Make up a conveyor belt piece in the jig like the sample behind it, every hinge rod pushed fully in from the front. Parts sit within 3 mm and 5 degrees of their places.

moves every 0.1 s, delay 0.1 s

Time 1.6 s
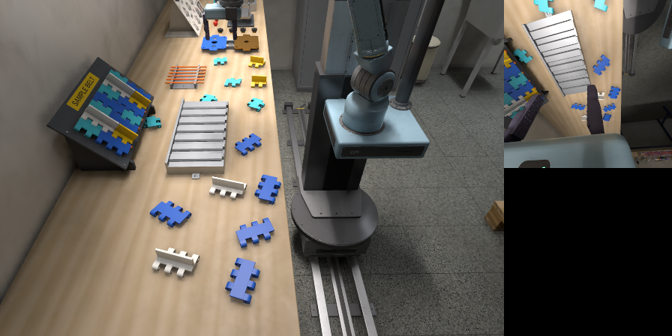C543 R481606506500600500600500501072e561548495

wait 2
R500500499
B500500499
R500500498 B500500498
R501500498500499500500 B500500497
R501500497 B500500496
R501500497500499500500 B500500496
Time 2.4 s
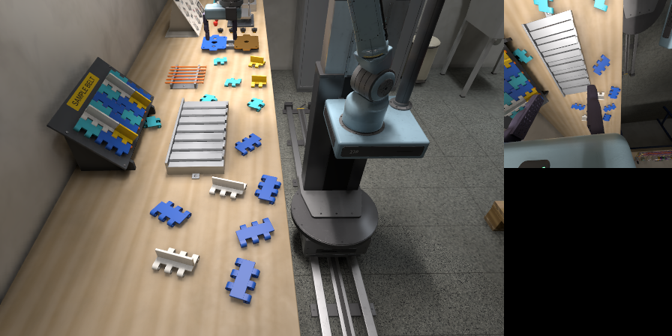C543 R481606506500600500600500501072e561548495

R500500496 B500500496
R500500495500499500500 B500500495
R501500495 B500500494
R501500495500499500500 B500500494
R501500495500498500500 B500500493
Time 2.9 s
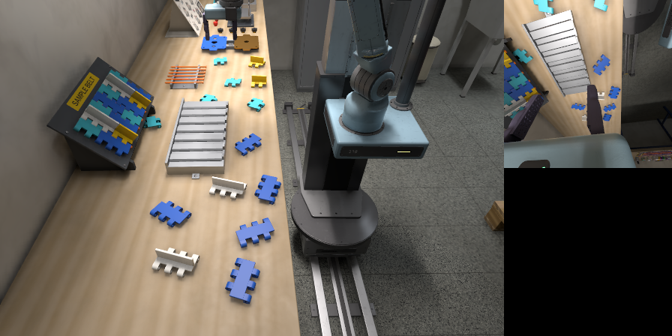C543 R481606506500600500600500501072e561548495

R501500494500498500500 B500500492
R501500493500498500500 B500500492
R501500493 B500500492
R501500492500498500500 B500500491
R501500492500498500500 B500500490
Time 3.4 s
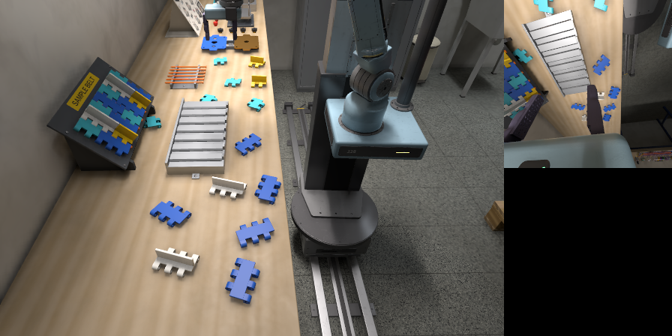C543 R481606506500600501600500501072e562548496

R501500491500498500500 B500500489
R502500491500498500500 B500500489
R502500491500498500500 B500500488
R501500490500497500500 B500500488
R501500489500497500500 B500500487
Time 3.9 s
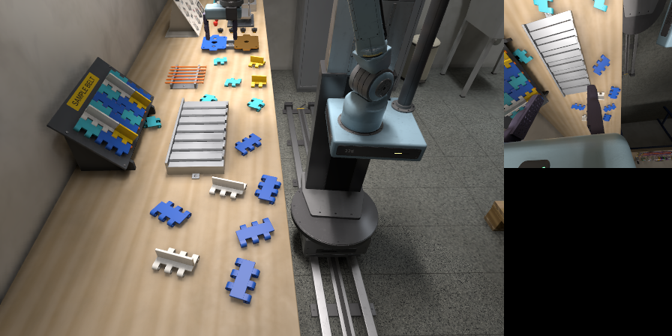C543 R481606506500600501600500501072e562547496

R502500489500497500500 B500500487
R502500489500497500500 B500500486
R502500488500497500500 B500500486
R502500488500497500500 B500500485
R502500488500497500500 B500500485
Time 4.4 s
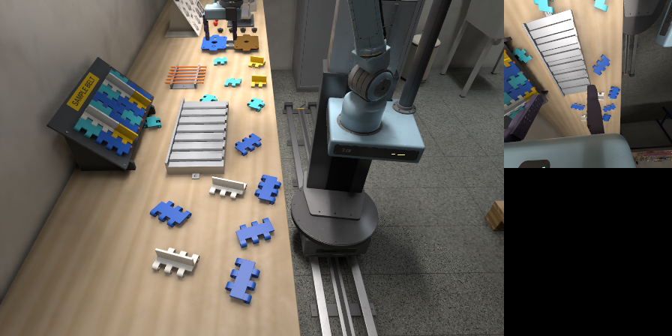C543 R481606506500600501600500502072e562547497

R502500487500497500500 B500500484
R503500486500497500500 B500500484
R503500486500497500500 B500500483
R502500486500497500500 B500500483
R502500485500496500500 B500500482
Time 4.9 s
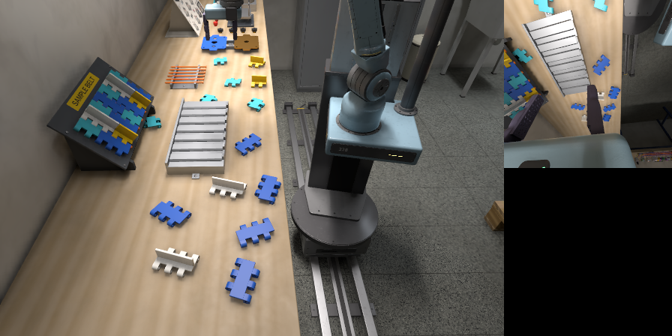C543 R481606506500600501600500501072e562546498

R502500485500496500500 B500500482
R503500485500497500500 B500500481
R503500484500497500500 B500500481
R503500484500496500500 B500500481
R502500485500496500500 B500500480
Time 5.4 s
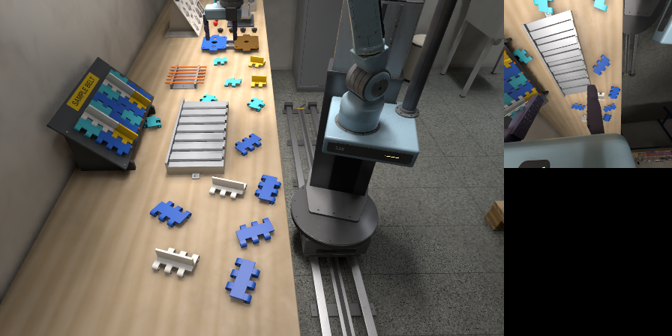C543 R481606506500600501600500501072e562546499

R503500484500496500500 B500500479
R503500483499496500500 B500500479
R503500482499495500500 B500500479
R503500483500495500500 B500500479
R503500483500496500500 B500500479
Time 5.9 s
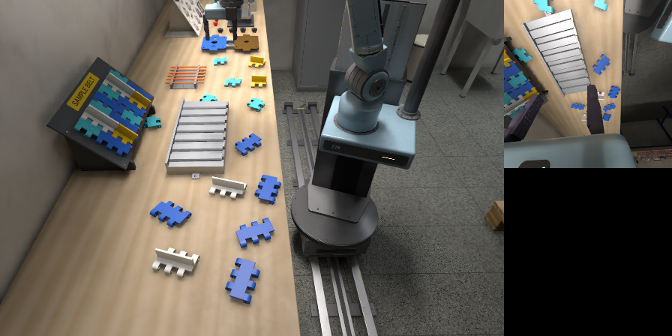C543 R481606506500600500600500502072e562545501

R503500482500496500500 B500500478
R503500481500496500500 B500500477
R503500481500495500500 B500500477
R503500481500495500500 B500500477
R503500481500495500500 B500500476
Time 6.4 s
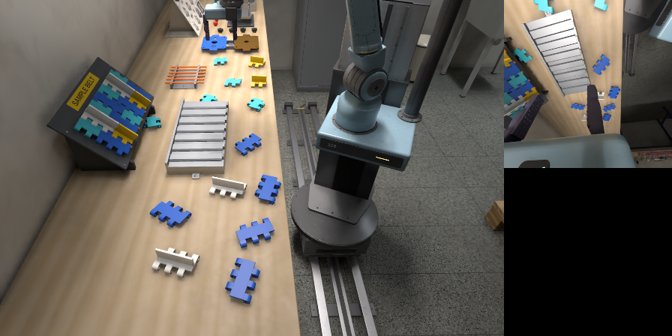C543 R481606506500600500600500502072e562545502

R504500481500495500500 B500500476
R504500480500496500500 B500500476
R503500480500496500500 B500500476
R503500480500495500500 B500500476
R504500481500495500500 B500500476
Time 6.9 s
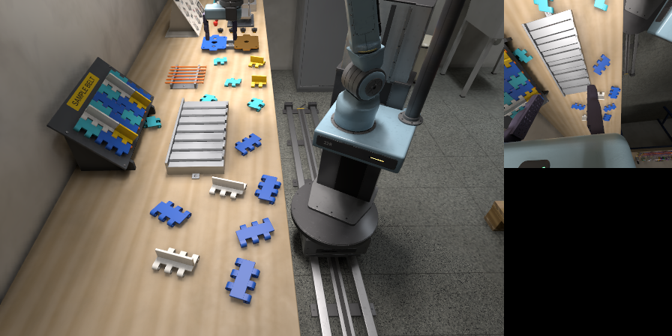C543 R481606506500600500600500501072e562545504

R504500480500495500500 B500500475
R503500480500495500500 B500500475
R503500479500495500500 B500500475
R504500479500495500500 B500500475
R504500480500495500500 B500500475
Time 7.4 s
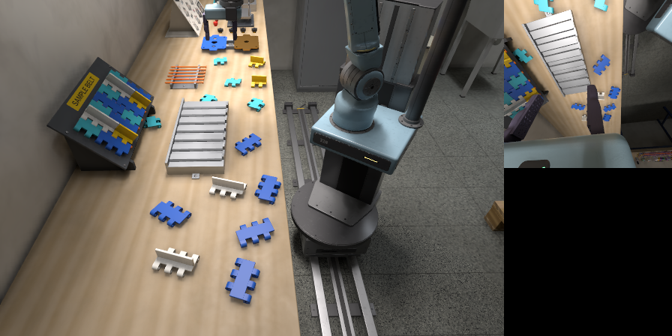C543 R481606506500600501600500501072e562544505

R503500480500495500500 B500500475
R503500479500495500500 B500500475
R504500479500495500500 B500500475
R504500479500495500500 B500500474
R503500479500495500500 B500500474
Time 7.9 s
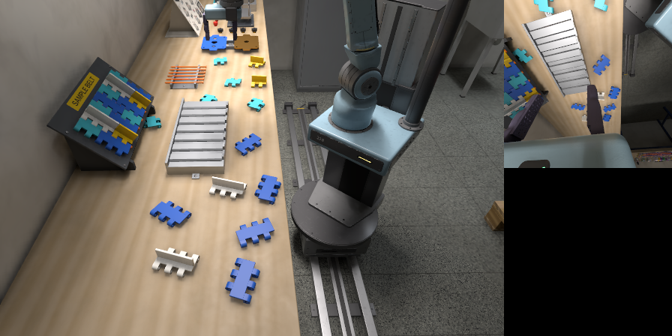C543 R481606506500600501600500501072e562544507

R503500479500495500500 B500500474
R504500479500495500500 B500500474
R504500480500495500500 B500500475
R503500479500495500500 B500500475
R504500479499494500500 B500500474
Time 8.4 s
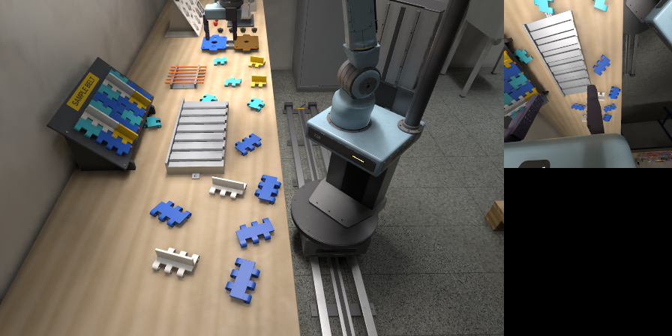C543 R481606506500600501600500501072e562544508

R504500480499495500500 B500500474
R504500479500495500500 B500500474
R503500478500495500500 B500500475
R504500480500495500500 B500500475
R504500480500495500500 B500500475
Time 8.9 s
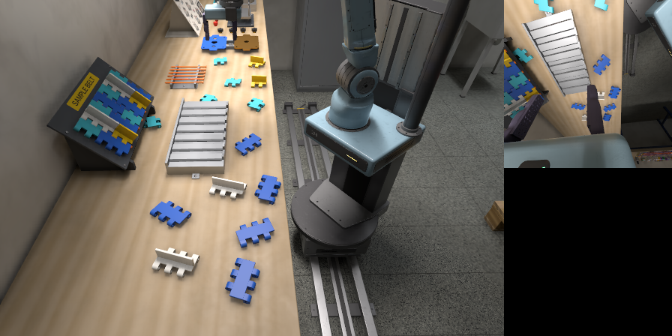C543 R481606506500600500600500501072e562543510

R504500480500495500500 B500500475
R503500480500495500500 B500500475
R503500480500495500500 B500500475
R503500480500495499500 B500500476
R504500480500495499500 B500500476
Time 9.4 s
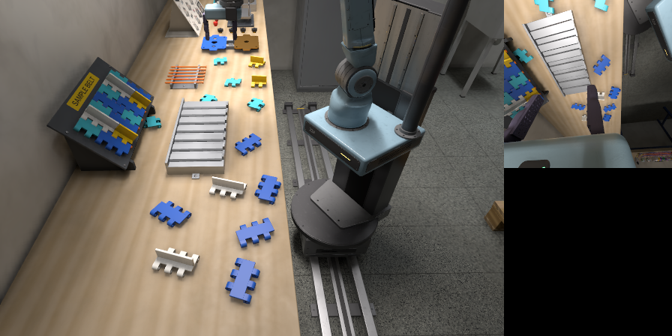C543 R481606506501600501600499501072e561543512

R503500480500495500500 B500500476
R503500481500496501500 B500500477
R503500481500496500500 B500500477
R504500481500495500500 B500500476
R503500481500495500500 B500500477
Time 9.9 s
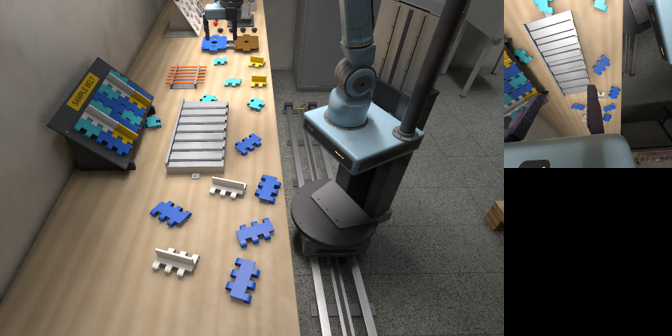C543 R481606506500600501600500501072e561543513

R503499482500496500500 B500500478
R503500482500496500500 B500500478
R503500482500495500500 B500500478
R503500482500495500500 B500500478
R503500482500496500500 B500500478
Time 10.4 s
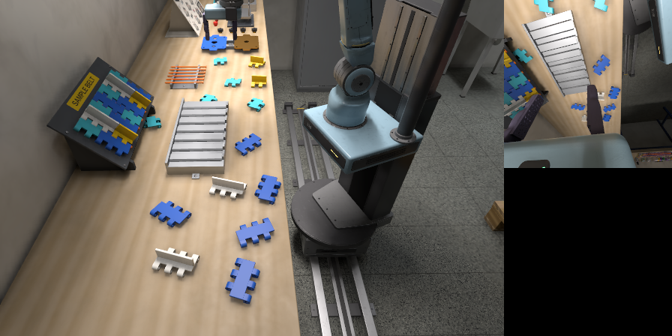C543 R481606506500600501600500502072e561543515

R503500483500496500500 B500500479
R503500484499496500500 B500500479
R503500484499496500500 B500500480
R503500483500496500500 B500500480
R503500483500496500500 B500500480
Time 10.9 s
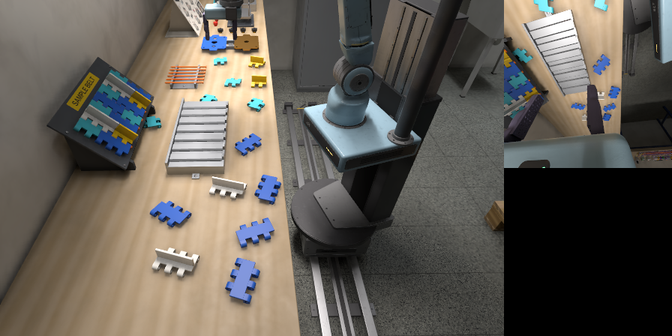C543 R481606506500600500600500501072e561543516

R503500484500496500500 B500500480
R502500485500496500500 B500500481
R502500485500496500500 B500500482
R502500485500497500500 B500500482
R503500486500497500500 B500500483
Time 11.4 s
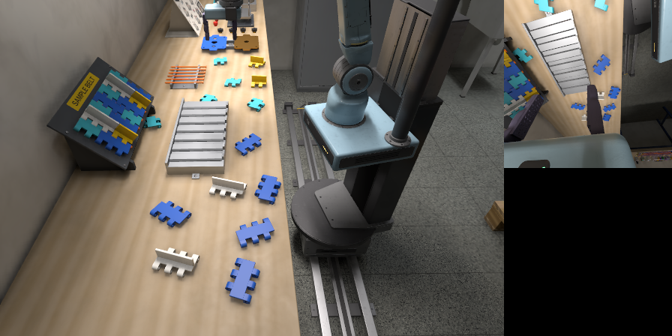C543 R481606506500600500600500501072e561543517

R503500487500497500500 B500500483
R502500487500497500500 B500500483
R502500486500497500500 B500500484
R502500487500497500500 B500500485
R502500488500497500500 B500500485
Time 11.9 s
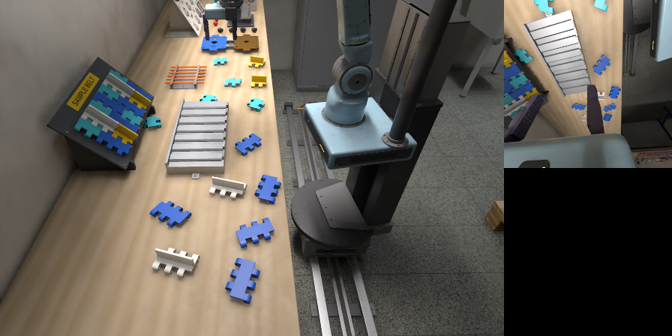C543 R481606506500600501600500501072e561543519

R502500489500497500500 B500500485
R502500489500497500500 B500500486
R502500489500497500500 B500500487
R502500489500497500500 B500500487
R501500490500498500500 B500500488
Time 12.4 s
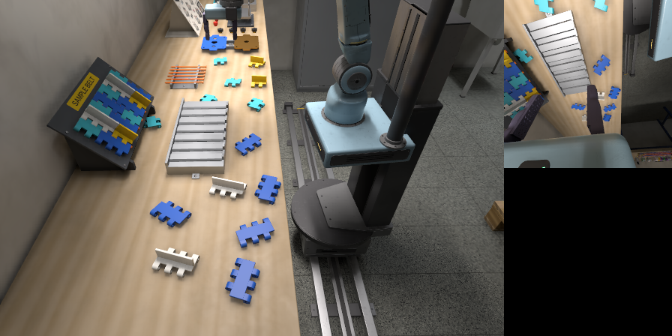C543 R481606506500600501600500501072e561543519

R501500491500498500500 B500500488
R501500491500498500500 B500500489
R502500491500498500500 B500500489
R502500492500498500500 B500500490
R501500493500498500500 B500500491
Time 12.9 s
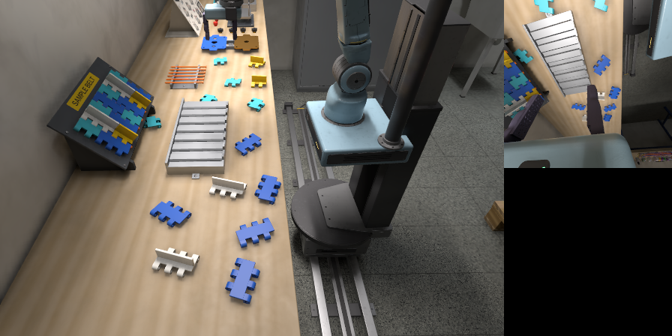C543 R481606506500600501600500501072e561543520

R501500493500498500500 B500500492
R501500493500498500500 B500500492
R501500494 B500500492
R501500494500499500500 B500500493
R501500495 B500500494
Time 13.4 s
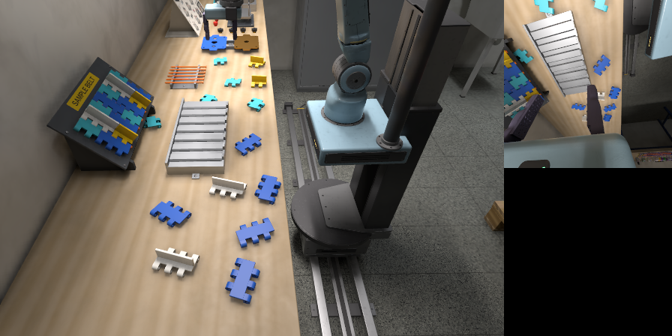C543 R481606506500600501600500501072e561543521

R501500495500499500500 B500500494
R500500496500498500500 B500500494
R500500496 B500500495
R500500497 B500500496
R501500497 B500500497
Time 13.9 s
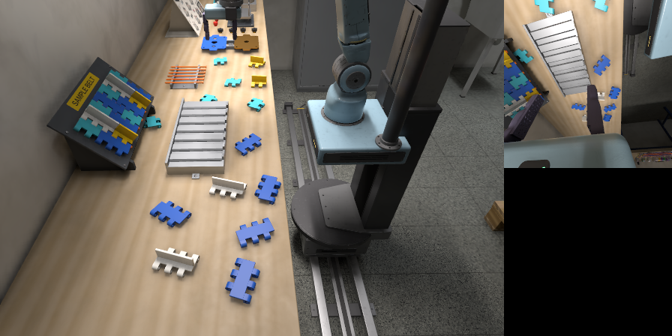C543 R481606506500600501600500501072e560543521

R501500498500499500500 B500500498
R500500498 B500500498
hold
R500500499
hold
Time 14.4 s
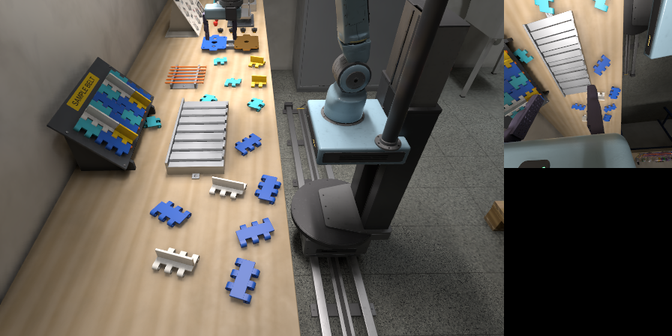C543 R481606506500600501600500501072e560543521

hold
hold
R490508499499503500460
R479518499499507500460
R466530498498513500460
R459536496497519500461
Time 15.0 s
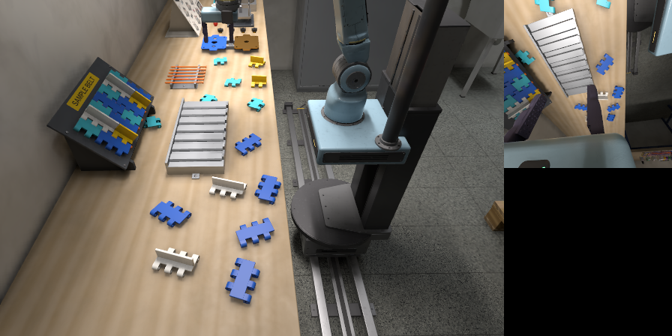C543 R475611506500600500600500494055e551545521

R454539496496522501500
R453539497496524502500
R453539497496526502500
R453540497496527502500
R454540497496527503500
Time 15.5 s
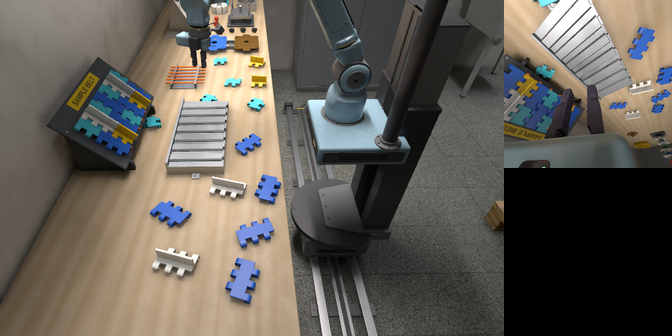C543 R450633503497600493587499451022e526558519

R454539497496527504500
R453539497496527504500
R452540497497527504500
R454540497498525504500
R457542497498522504500
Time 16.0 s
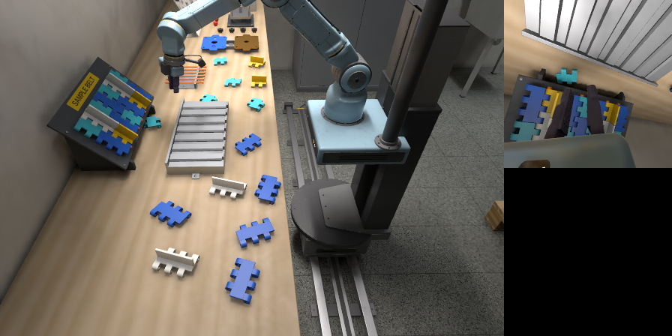C543 R425654502487599491553500415022e506577513

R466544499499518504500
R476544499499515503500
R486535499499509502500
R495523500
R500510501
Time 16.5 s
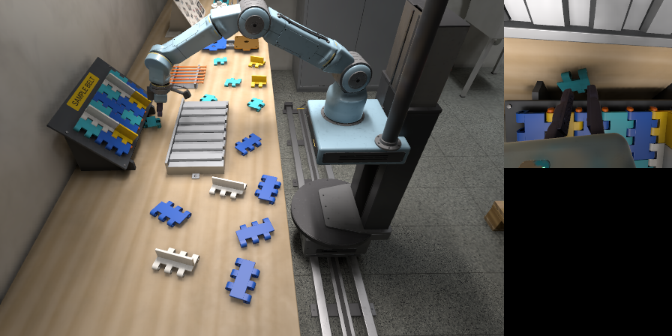C543 R411676501481598494530500404022e496592510

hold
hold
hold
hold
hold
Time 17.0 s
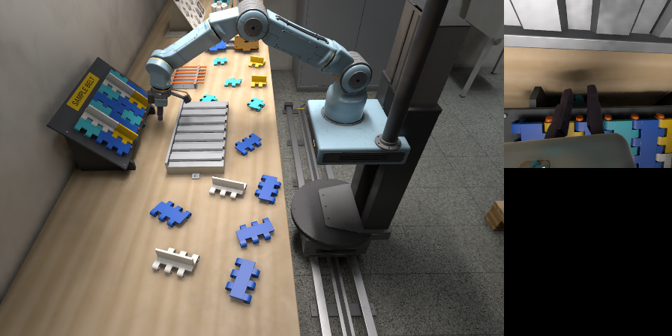C543 R411677501480598494530500404022e495592510

R500498501498509501500
R501496503495518502500
R502495504493523502500
R502495505492526502500
R501495506491530502500
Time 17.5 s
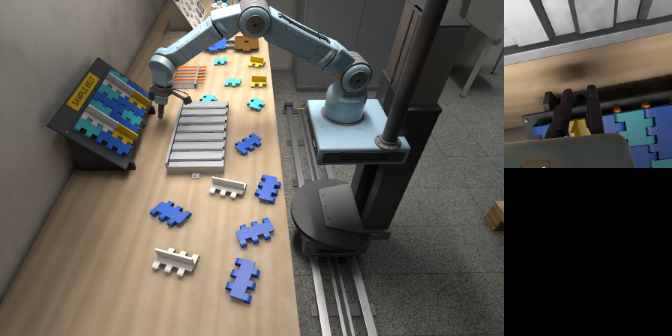C543 R412675503475596492497491400022e498589509

R501495507490532501500
R500496507488534501500
R500496506486536502500e505494494
R499497507485537502500e505494494
R499497508484537502500e504495496
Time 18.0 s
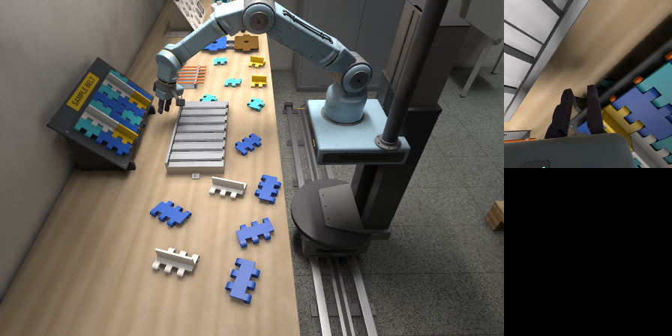C543 R412673507466593489439469427022e501585507

R498497508482538501500e504496498
R498498508481539501500e503497499
R498499508480538500500
R498499508479538500500
R497500508479536500500
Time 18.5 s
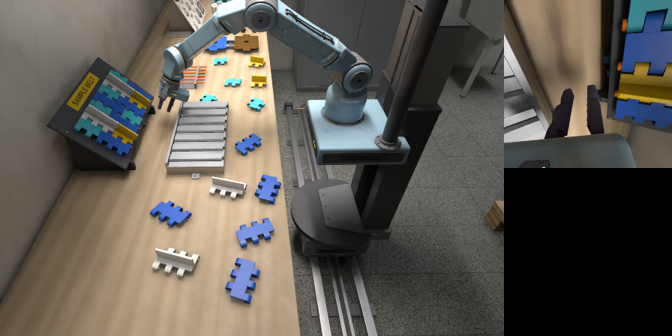C543 R411672511455588486411454500022e502583506

R496501508478536500500
R496501508478534499500
R496501507478533499500
R496502506479529499500
R496503507480528500500
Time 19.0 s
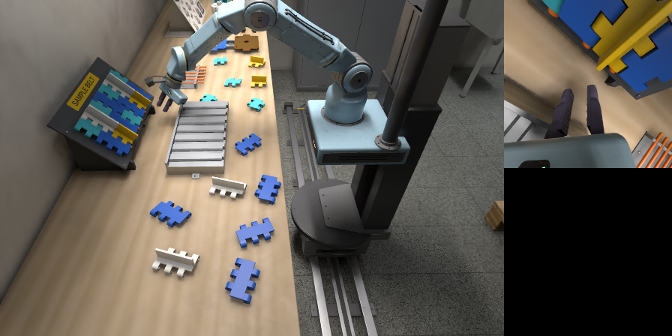C543 R409673515446582483433470568022e501584508

R496503506481526500500
R496503504481523499500
R496503505483519499500
R496503505486516499500
R498502502492509500500
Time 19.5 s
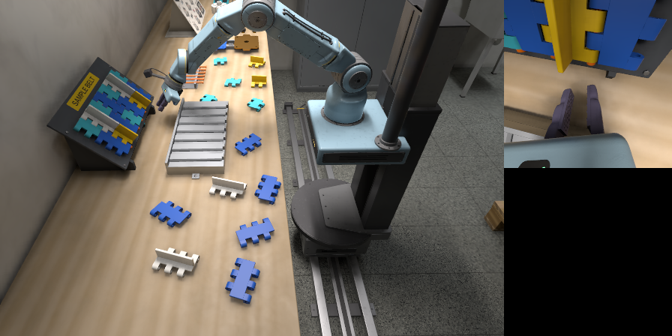C543 R407675518439577481468498595022e500585511

R499501500498503500500
hold
hold
hold
R500497500499501505500
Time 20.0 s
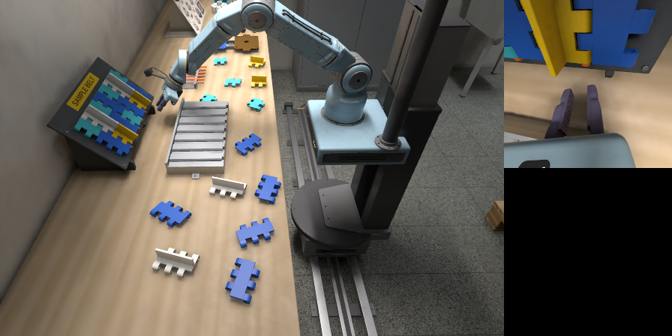C543 R407675518439577481471500596022e500585511

R502495500498503509500
R504494501497504510500
R503495500497504511500e503499484
R502495500498504512500e502504472
R502493500498504513500e502505472
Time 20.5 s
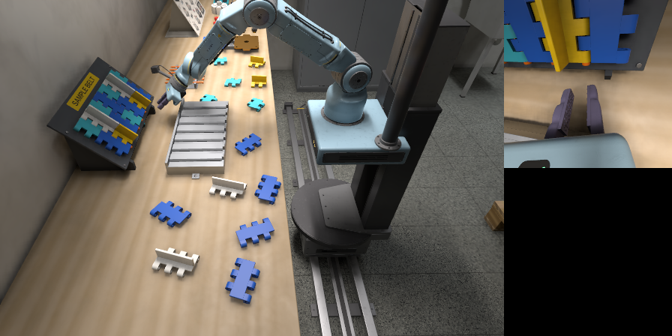C543 R408672518424563483477499597022e502583507

R502493502498504512500
R501495502499503508500
hold
R500500500
hold
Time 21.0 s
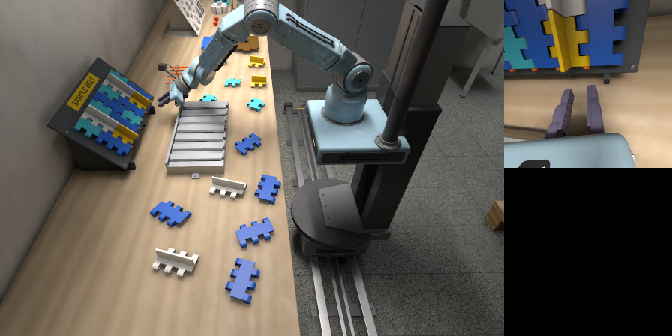C543 R409670519417553485481499598022e502585501

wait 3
R496508499501500492500
R493515497501500485500
R492517498501500484500
R492515499502500486500e492502535
R490514499502500490500e491506533
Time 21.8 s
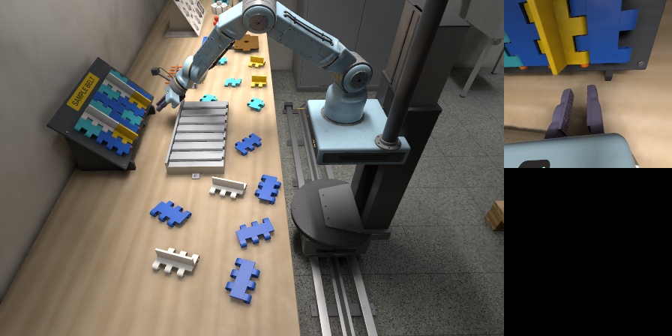C543 R406676518429569486481500598022e499585512

R490513499501500493500e491511517
R490514498501500496500e491514505
R490512498500500500500
R490510497499500503500
R489507498499500506500e494511504
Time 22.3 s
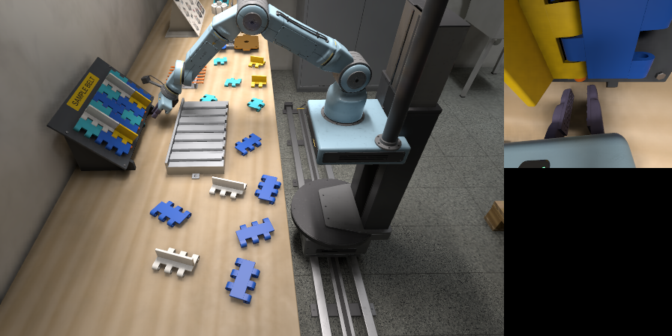C543 R400683517434574487481500598022e495592517

R491507498499500507500e494511498
R492505499498500507500e496510487
R493502498499500507500
R495500499499500505500
R497499500500500503500
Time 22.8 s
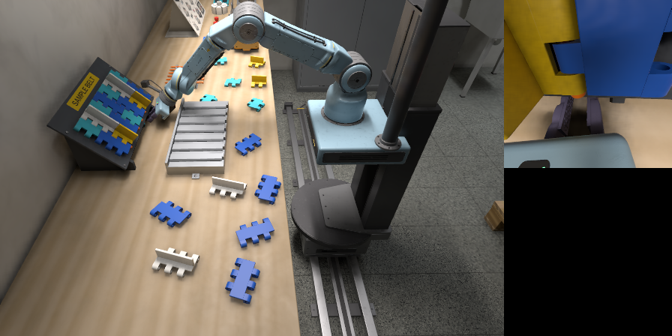C543 R396686516426565486481500598022e493597512

hold
hold
hold
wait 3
R500500499499500501500
R498500498499500502500
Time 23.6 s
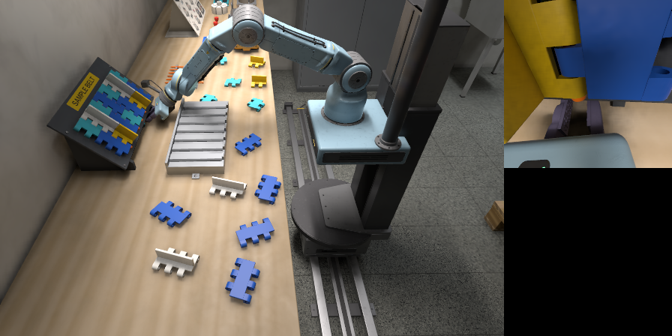C543 R395686516424564486481500598022e493597511

R496501498499500504500
R495501498499500505500
R495500499499500504500
R495500499499500504500
R496501499500500504500
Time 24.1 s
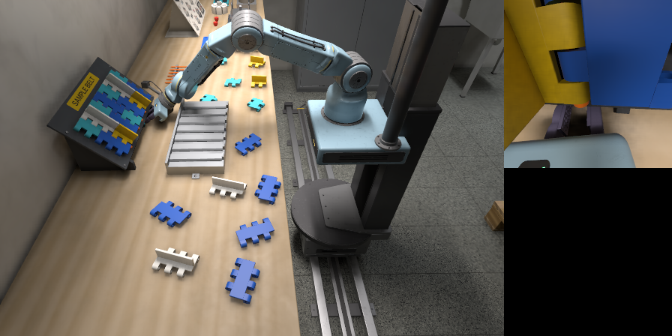C543 R393686515420558484481500598022e492601508

R496500499500500503500
R496499499
R497500500
hold
hold
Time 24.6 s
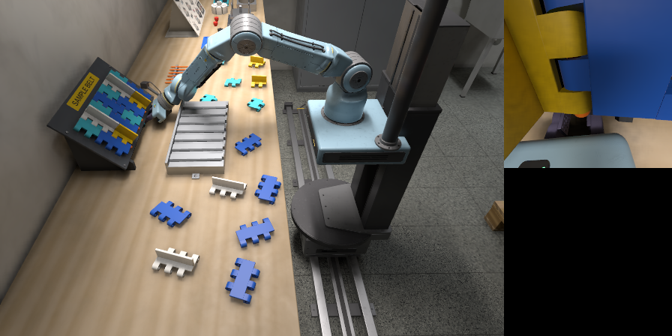C543 R391686515418556484481500598022e491602507

R501500499500500501489
R501500498
hold
hold
hold
R501500500500500499495
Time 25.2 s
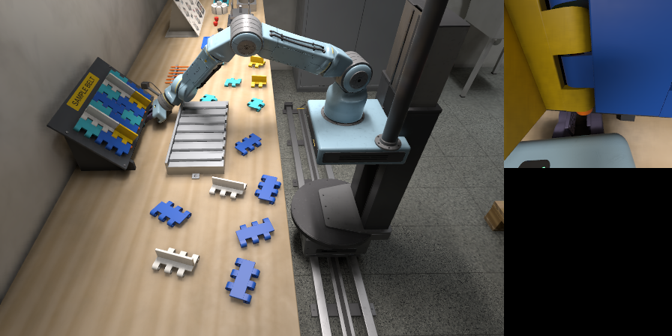C543 R392686514418555484481500598015e491602506

R503500500500500499504
R505500501500500499500
R505500501500500498500
R506499501500500497500
R507498501501500497500
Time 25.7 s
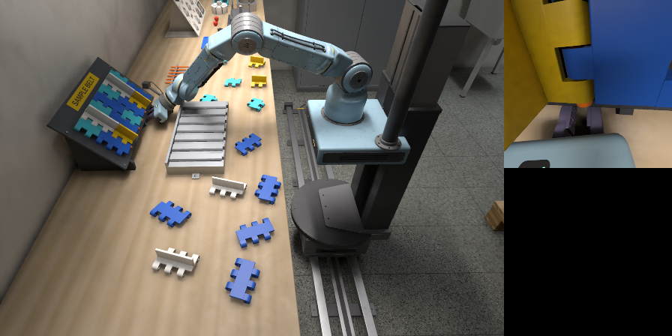C543 R394686515419557484481500598015e492600506

R507498501501500496500
R506497501501500494500
R507497502501500492500
R508496502501500492500
R509498502501500491500
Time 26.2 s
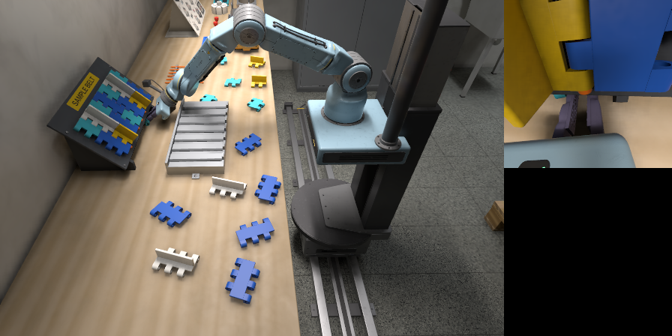C543 R398684515426566486481500598015e494594513

R508496502501500492500
R505494502501499494500e504492514
R506494501501499494500e504494494
R508497500502500492500e504496481
R510496501502500491500e504497477
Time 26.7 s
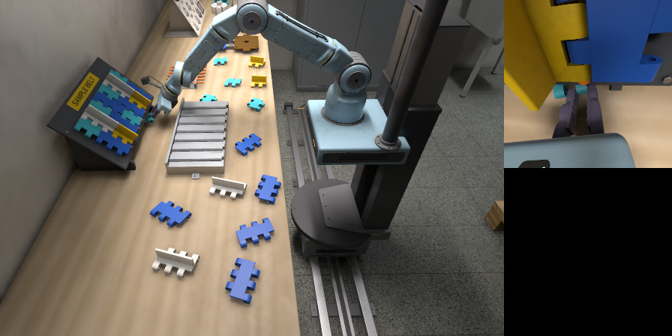C543 R401682516435575487480500598015e496590516

R512496502502500491500e505497476
R513495503502501490500e505498477
R514494503502501489500e504499479
R514493503502500490500e505498482
R514491503502500491500
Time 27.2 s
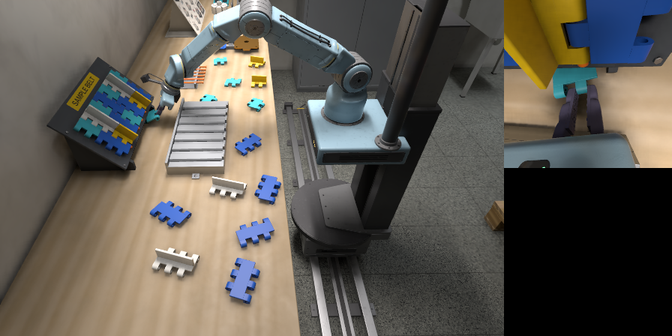C543 R408679518450586490481500598015e499588504

R514489503502500493500
R513486502501500495500
R512483502500500497500
R509480501
R507479501500500501500
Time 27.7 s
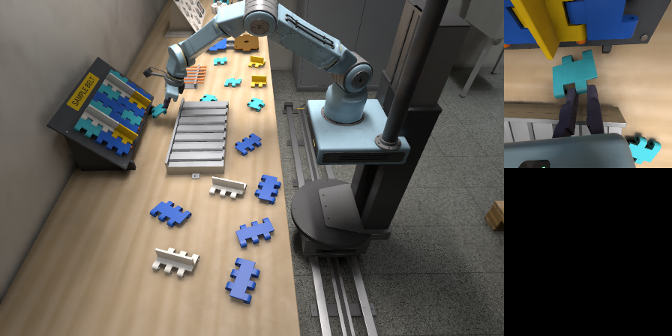C543 R415671519458590492481500598015e504583501

R504480501500500502500
R502484501500500502500
R501490500499500502500
R500496500
hold
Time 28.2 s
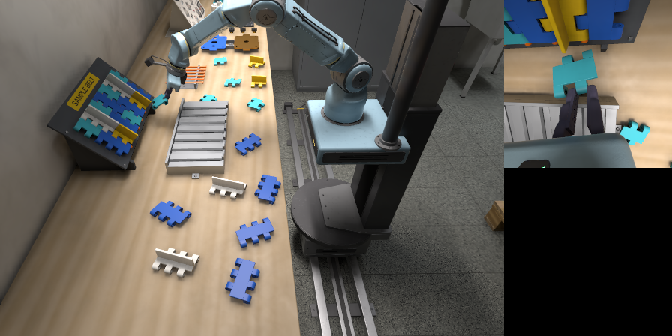C543 R417663519455589491481500598015e507578502

R500500500
hold
hold
hold
R504495502500496502500
R509491504500491503500
